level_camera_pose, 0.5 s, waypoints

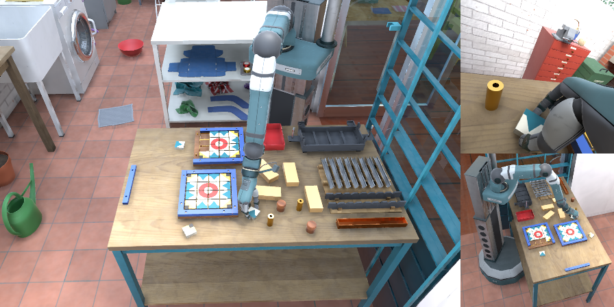R 81 1049 768, 24 95 -17, -58 0 -82, 22, tips 15 19 124, 15 70 126, 6 44 68. Base. Camera 1067, 0 70 72, 100 0 0
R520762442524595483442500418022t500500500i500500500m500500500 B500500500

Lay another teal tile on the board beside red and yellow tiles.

R520761443534586461425500434008t501507499i501493499m500501496
